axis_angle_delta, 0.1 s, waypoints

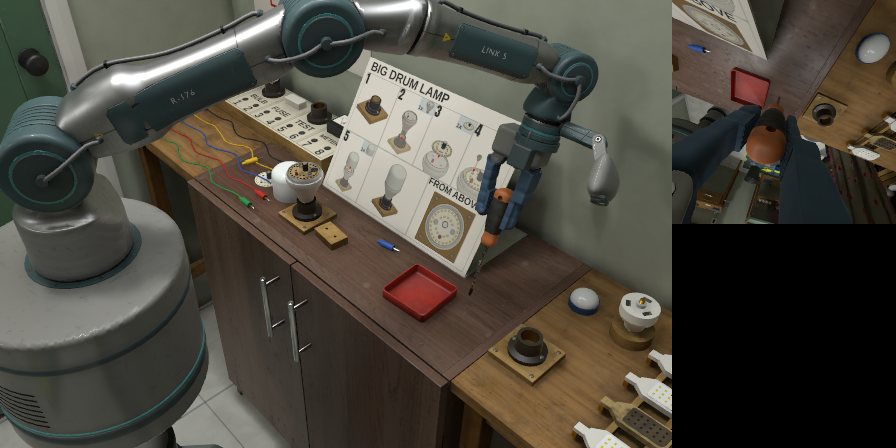R 412 -554 187, -32 14 -94, -28 -96 -5, 31. Base. Camera -466 -731 863, 69 39 -62, 46 -88 -4

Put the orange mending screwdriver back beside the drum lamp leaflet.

position: 0.2 -0.8 -1.7; rotation: -0.43 0.12 -0.89 4.7; gripper: 2.2
base: 0.0 0.0 0.0
